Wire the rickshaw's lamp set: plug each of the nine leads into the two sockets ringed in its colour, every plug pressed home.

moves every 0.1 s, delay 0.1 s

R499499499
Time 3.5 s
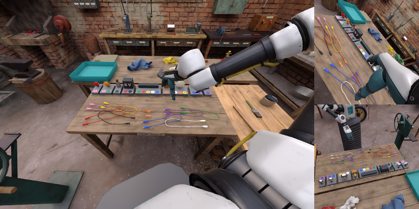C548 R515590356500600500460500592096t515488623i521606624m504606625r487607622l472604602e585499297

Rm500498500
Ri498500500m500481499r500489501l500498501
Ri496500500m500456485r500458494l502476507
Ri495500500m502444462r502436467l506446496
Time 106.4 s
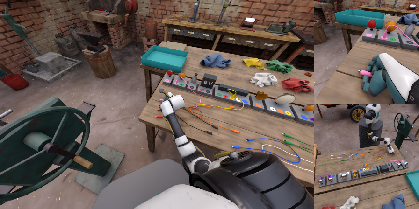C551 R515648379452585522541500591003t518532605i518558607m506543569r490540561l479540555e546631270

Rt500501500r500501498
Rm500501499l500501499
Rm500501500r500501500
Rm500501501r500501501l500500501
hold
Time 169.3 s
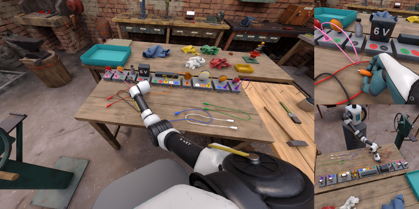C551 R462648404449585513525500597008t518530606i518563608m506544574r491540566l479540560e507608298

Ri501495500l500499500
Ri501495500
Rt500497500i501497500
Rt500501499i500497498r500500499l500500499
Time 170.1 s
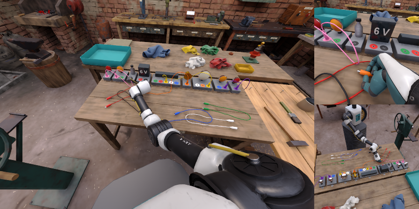C551 R462648404449585513525500597002t518533606i518557608m506544571r490540563l479539558e507608298

Rm500500497
Rt500504498m500500497r500500497l500500498
hold
R500499497t500505498i501494498m500500497r500501498l500501498
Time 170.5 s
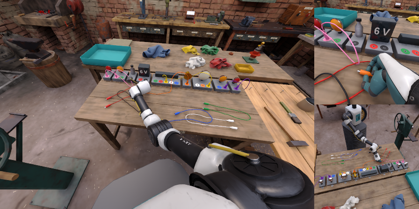C551 R462648404449585513525500597002t518534606i518558608m506544568r490540561l479539555e507608297

R504493496t501509496i502490495m500501498
R510485495500500499500t501512494i502487493m500501498r500501498l500501498
R522479493501499496500i503487493m500501498l500501498
R532478490502498493500t501513494r500501498
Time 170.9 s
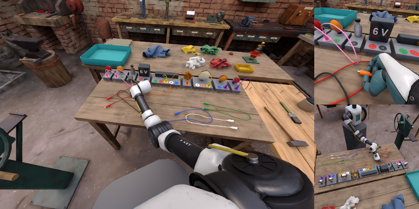C551 R465645403450586513524500597002t517534606i524556608m506545565r490541558l479541553e509610295

R545482485502496490500m500500498
R552483483502495487500t503513493r500501499
R559486482503494484500
R561488482503493481500
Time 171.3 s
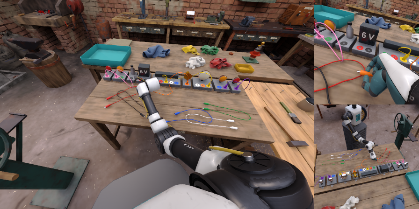C551 R482639398461591513520494598002t517534607i519556608m506545563r490541557l478541552e516616292

R561490483503492479500t502513493r499501499l500500499
R563491485503491477500
R562492486504491477500
R563493487504491476500
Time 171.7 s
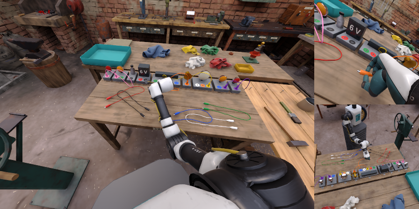C551 R511635391490598516504485599002t517534607i519556608m506545563r490542556l478541551e534624287

R563494488504491475500
R563495488504491475500
R563496489505491475500
R562497490505491475500
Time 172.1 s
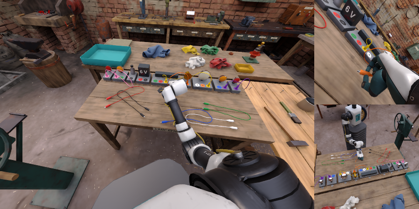C551 R539633387521595523485480597002t517534607i519556608m506545563r490542556l478541551e555625282

R563497492504491475500
R564497494504491476500
R564496500504492477500
R563496506504492477500
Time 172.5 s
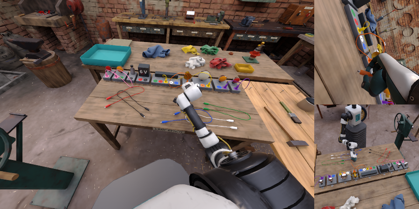C551 R563632385546583532468482593002t517534607i519556608m506545563r490542556l478541551e575621277

R558495518504492479500
R552494529504493480500
R541493542503494482500
R528495549503495485500
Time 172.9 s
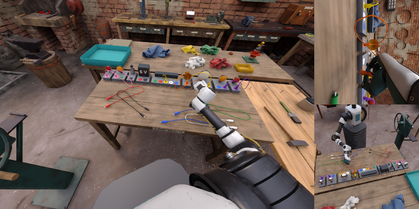C551 R588630393564564542453489588002t517534607i519556608m506545563r490542556l478541551e593609277

R517499548503495489500
R511503540502496492500
R506504528501498495500
R501505518501499497500
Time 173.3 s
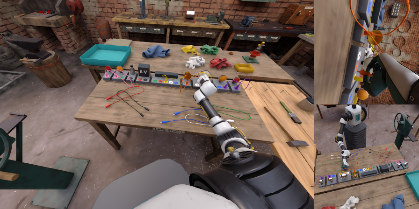C551 R598630411571551548446496584002t517534607i519556608m506545563r490542556l478541551e582610289

R498503508
R498500502
hold
hold
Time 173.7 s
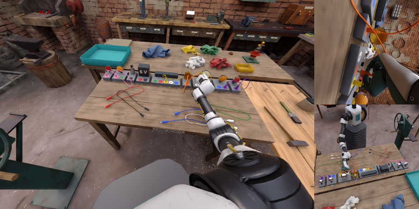C551 R599631417572548549445497584002t517534607i519556608m506545563r490542556l478541551e576610294

R499497501499500503500
R500497503498499504500
R500498503498499503500
R499501500
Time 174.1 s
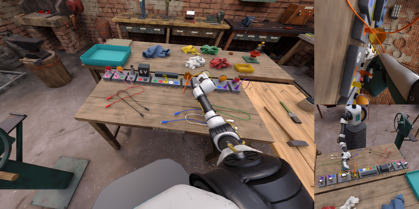C551 R599632418570552549445496583002t517534607i519556608m506545563r490542556l478541551e576609295

R499502499
R499503498
R499504498
R500505498
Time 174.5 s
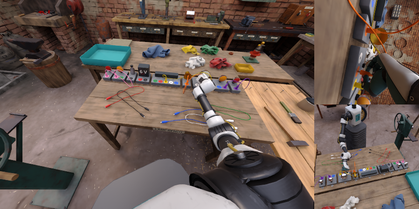C551 R599633418570552549444496583002t517534607i519556608m506545563r490542556l478541551e575609296

hold
hold
hold
R500499498
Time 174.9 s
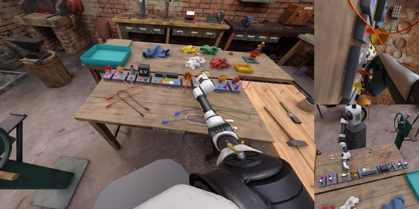C551 R599633419570552549444496583002t516534606i519556608m506545563r490542556l478541551e575609296

R500494498
R500492498
R499490499
R499492498
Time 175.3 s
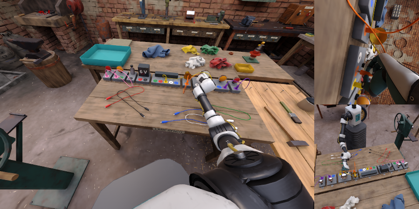C551 R599632418570553549445496583002t517534607i519556608m506545563r490542556l478541551e576609296

hold
hold
hold
R501498502496501502500
R502498503492501504500
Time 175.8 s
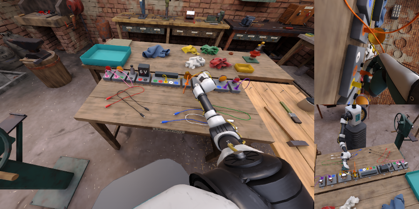C551 R599631418570553548445497583002t517534607i519556608m506545563r490542556l478541551e576608297

R501499503493500503500
R500502500
R500503498
R500503498
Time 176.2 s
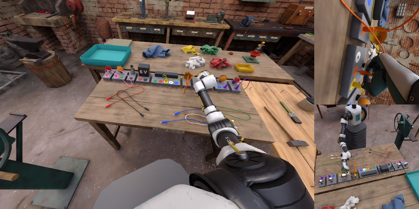C551 R599632419568559544445501584002t517534607i519556608m506545563r490542556l478541551e574606299

R500504498
R499504498
hold
hold
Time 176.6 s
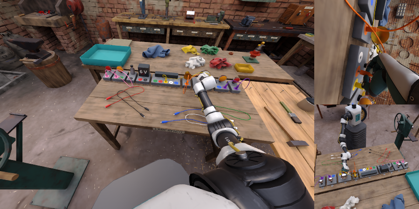C551 R599634419568558544445501584002t517534607i519556608m506545563r490542556l478541551e574607299

hold
R500504497t503518490i504483490
R500506497t503519489i504483489r500501500
R501508497
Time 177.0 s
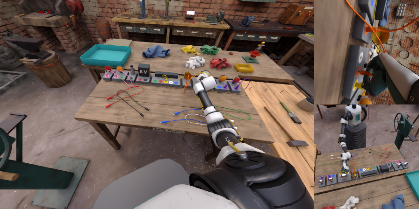C551 R600634419568558544445501583001t517534606i519556608m506545563r490542556l478541551e574607300

R502510497i504482488
R500511498
R498512497
R498513495
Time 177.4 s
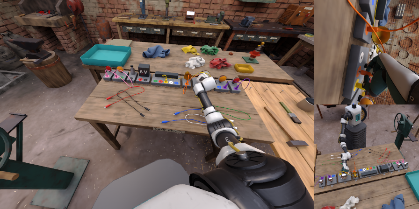C551 R600635420568558545445500583001t515534606i519556608m506545563r490543556l478541551e574607300

R499513492
R501511492
R504512493
R504509496
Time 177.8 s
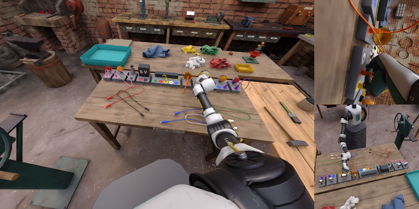C551 R599636419568558545445500583001t514535605i518557608m506545563r490543556l478541551e574608299

R503509498
hold
hold
R503507500t506520489i505479486
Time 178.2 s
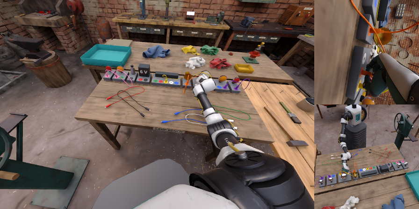C551 R600637419568558545445500583001t514535605i518557608m506545563r490543556l478541551e574608300

R504505501t506521488i505478485
R505506502t506522487
R506508502i505478485
R503509502
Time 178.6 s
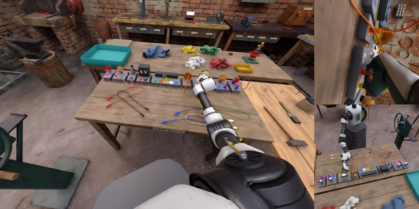C551 R600636420568558545445500583001t515535605i519557607m506545563r490543556l478541551e574607301

R500511502
R499512498
R500513495
R503513494
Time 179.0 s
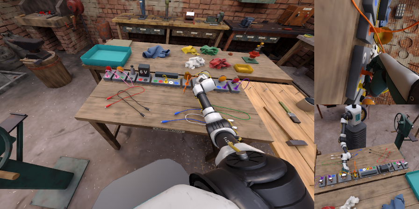C551 R600637420568558546444500583001t514535605i519557608m506545563r490543556l478541551e574608300

R505514494
R505514497
R504514499
hold
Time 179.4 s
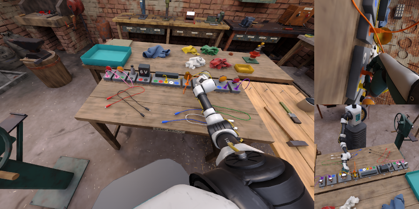C551 R600637419568558546445499583000t514535605i518557608m506545563r490543556l478541551e575608300

hold
R502506501t506521488i505479486
R501499503t505513494i503487492m500500502r500499502l500499501
R499497503t503498501i500505499m500499507r500499503l501499503
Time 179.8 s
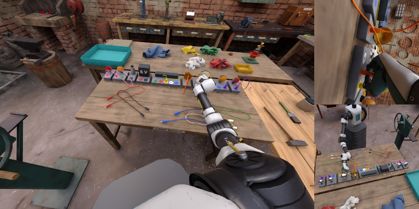C551 R600637420568558545445500583000t514535605i518557608m506545563r490543556l478541551e574607301

R497497501t501484501i498518500m500499507r500498508l501498507
R492494497t500482502i498520501r500498508l501499505
R486490492t500484500i498516500m500500502r500499507
R479482486t500494500i499506500m500500505r500499505l500500502
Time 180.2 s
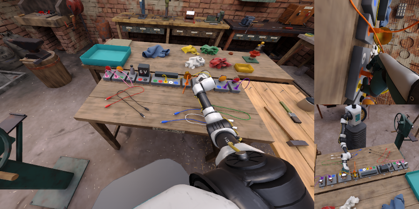C551 R598636418568559544445501583024t516520607i517574608m506544570r490541564l479539557e573608298

R475477483t500499500i499501500r500500502
R475477483l500500502
R476479485500501500500i500499500r500500499
R472478482499505501500
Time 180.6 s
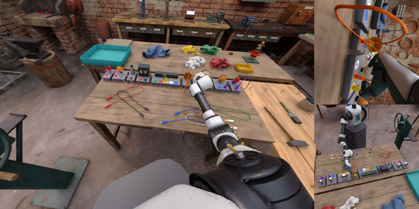C551 R588628413568558544445501584028t516517607i516577607m506544574r490540567l478539559e575611294

R467474477497509502500
R465475473495519505500
R464479470494528507500
R461489467494533508500
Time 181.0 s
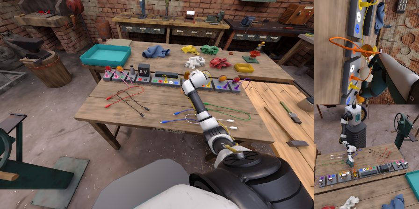C551 R577620404571562532457503590028t516517607i516576607m506544575r490540566l478539559e567614295

R458496465495534508500
R454504462497534508500
R450509461499534506500
R449514461500531503500
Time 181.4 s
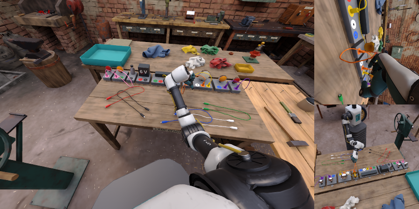C551 R561618388569572494502506600028t516517607i516576607m506544575r490540566l478539559e543616299

R449516463501527501500
R453517468502522499500
R459515473503518497500
R469514479503513497500
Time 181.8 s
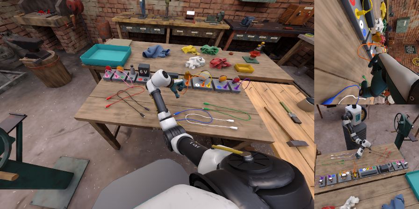C551 R539626372560574469542504591028t516517607i516576607m506544575r490540566l478539559e519617293

R479511485502508498500
R489507491501504499500
hold
hold
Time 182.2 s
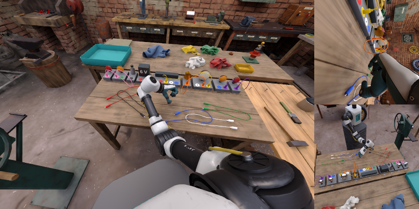C551 R531630366558573465551500586028t516517607i516576607m506544575r490540566l478539559e515617291

hold
hold
hold
B501503500
B504513500
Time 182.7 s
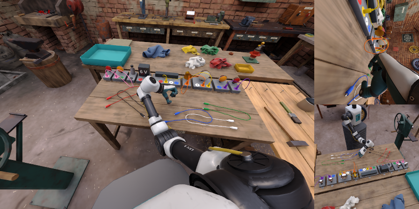C551 R531630366558573465551500586028t516517607i516576607m506544575r490540566l478539559e515617291

B508527500
B513540499
B516550499
R497498499500500499500 B518557500
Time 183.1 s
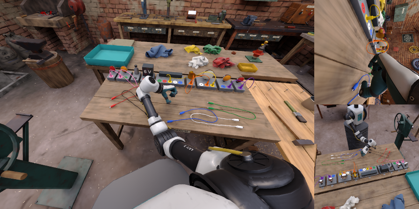C551 R530630366558573465551500586028t516517607i516576607m506544575r490540566l478539559e513617290

R501499500 B519560500
B519558500
B517553499
B514546499
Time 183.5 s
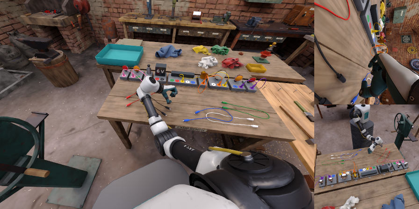C551 R532630367559573465551500586028t516517607i516576607m506544575r490540566l478539559e518617291

B511534500
B507520500
hold
hold
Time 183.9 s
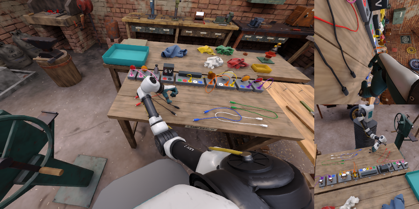C551 R533630366559573465551500586028t516517607i516576607m506544575r490540566l478539559e517617291

hold
hold
hold
hold
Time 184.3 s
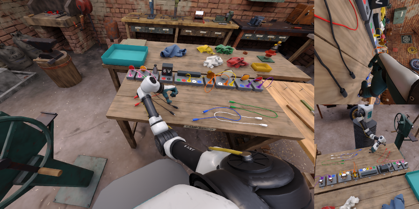C551 R531630366558573465551500586028t516517607i516576607m506544575r490540566l478539559e514617291

hold
hold
hold
hold
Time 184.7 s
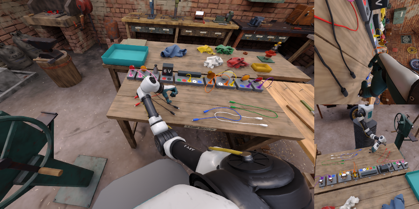C551 R531630366559573465551500586028t516517607i516576607m506544575r490540566l478539559e515617291

R504509496500501499500t500503500i500497500
R509519492499501498500t501505500i501490501
R512526491498502498500t501505500i501495500
R511525492499502498500i501495500
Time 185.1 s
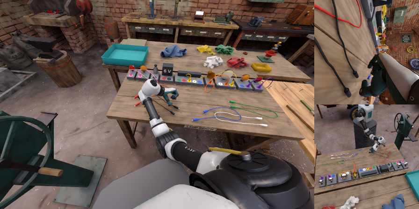C551 R534636365559572464552500585022t516520607i517571608m506544575r490540566l478539559e516618289

R509522493t500502500i500497500
R506518494500500499500i500497500
R504512496t500499499i500497499
R502509497t500506498i501492497m500500498r500500498l501500499
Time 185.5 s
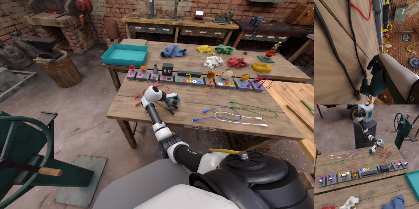C551 R537646362560570462553500585017t517523607i517567608m506544575r490540566l478539559e520622285

R501504498t500503499i500497499m500500499r500500499l501500500
Rt501509498i501492497m500500498r500500498l501500499
Rt501501501i499504502m500500501r500500501l500500501
Ri499505502
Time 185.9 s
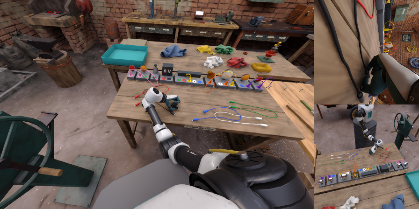C551 R538647362560570462553500585008t517529605i518561606m506543573r490540565l479539558e520622285

hold
Rt500503501i500496501
Ri500495500
Ri501495500
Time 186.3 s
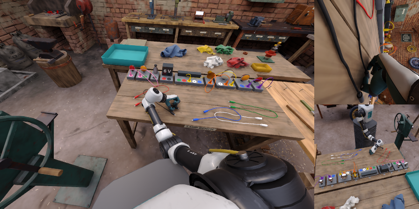C551 R538647362560570462553500585008t517531606i518563608m506543574r490540566l479539559e520622285

Rt501503500i501495500
Ri501495500
Rt500502500i500495500
Rt500498499i500499499
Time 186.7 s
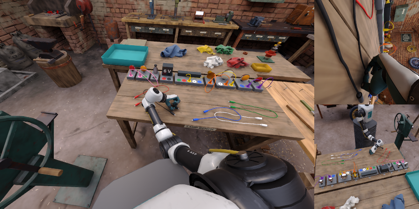C551 R538647362560570462553500585003t517533607i518559608m506543574r490540566l479539559e520622285

Rt500501498i500498498m500500499r500500499l500500499
Rt501502498i501497498m500500497r500500497l501500497
Rt501504499
Rm500500497r500500497
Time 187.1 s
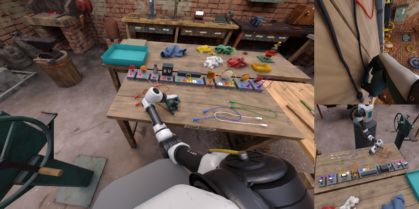C551 R538647362560570462553500585003t518533605i519559607m506544572r490540564l479539557e520622285

Ri500496499m500500497r500500497l500500498
Rm500500497l500500498
R499498499t500504498i501495498m500500497r500500497l500500498
R500493498501501500500t501508497i502491496m500500497l500501498
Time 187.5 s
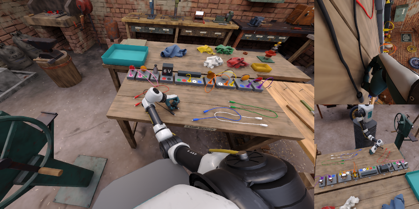C551 R538647362560570462553500585002t518534606i518559608m506544568r490540561l479539555e520622285

R500486498503502501500t501511495i502488494m500500497r500501498
R501482497509506502500t500508497i501491496m500500497r500501498l500501498
R501482496515510504500t500505497i501495497r500501498l500501498
R503484494521513506500m500501498r500501498
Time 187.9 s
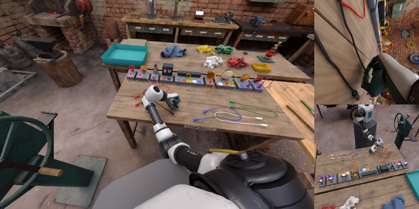C551 R538642362556575465558494581002t518533606i518558608m506544565r490541559l478541553e520622285

R505485491525515507500
R506488489524515507500r500501499l500501499
R506489488522514506500
R505491489517511505500
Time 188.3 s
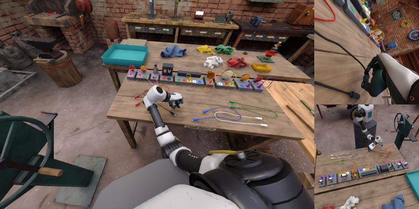C551 R540637359541590485576475560003t518534606i518558608m506545563r490542557l478542551e523626279

R504493490512508504500t500504498i501494497r499501499
R502496494507504502500
R501498497
hold
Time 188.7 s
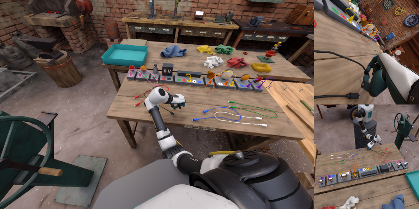C551 R541636357536593493581472551003t518534606i518558608m506545563r490542556l478542551e524627276

hold
B502499502
B509497509
B519494519
B530490529
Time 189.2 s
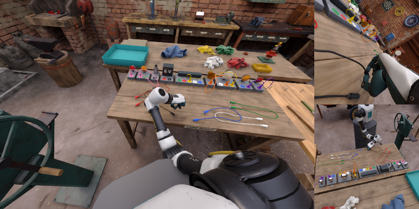C551 R541636358537593493581472551003t518534606i518558608m506545563r490542556l478542551e523627280

B538488536
B544486542
B546486544
B545486544
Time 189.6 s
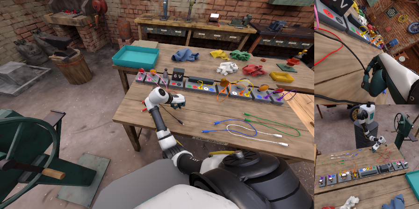C551 R541636357537593493581472551003t518534606i518558608m506545563r490542556l478542551e523627279

B543486542
B538488537
B531490530
B521493521
